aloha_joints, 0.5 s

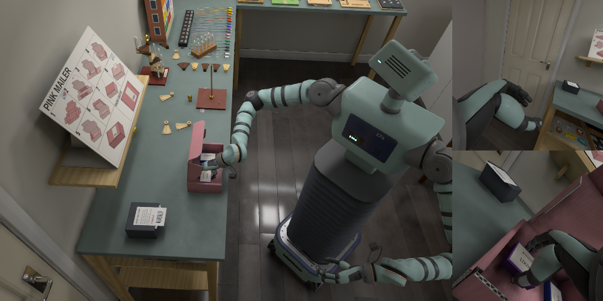R joints 30 60 -36 101 46 -97 116, 517 -417 891, 12 -12 -98, 69 -70 17, 46, tips 12 8 104, 18 66 105, 4 67 106. L joints 22 51 -20 108 87 -39 54, 505 162 1006, 5 -87 -50, -100 -1 -9, 34, tips 13 -16 105, 17 -63 105, 3 -62 105. Torso joints 293. Base. Camera 1006 199 2042, -44 -45 -78, -73 68 2
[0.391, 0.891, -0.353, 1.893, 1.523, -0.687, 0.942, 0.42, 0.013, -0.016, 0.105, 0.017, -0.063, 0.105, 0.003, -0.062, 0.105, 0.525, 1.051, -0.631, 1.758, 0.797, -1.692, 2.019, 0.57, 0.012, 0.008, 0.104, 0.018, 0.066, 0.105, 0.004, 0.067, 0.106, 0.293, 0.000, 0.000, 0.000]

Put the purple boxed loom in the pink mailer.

[0.391, 0.891, -0.354, 1.892, 1.523, -0.687, 0.942, 0.42, 0.013, -0.016, 0.105, 0.017, -0.063, 0.105, 0.003, -0.062, 0.105, 0.523, 1.052, -0.632, 1.755, 0.792, -1.684, 2.017, 0.39, 0.012, 0.022, 0.103, 0.017, 0.059, 0.104, 0.004, 0.062, 0.104, 0.293, 0.000, 0.000, 0.000]
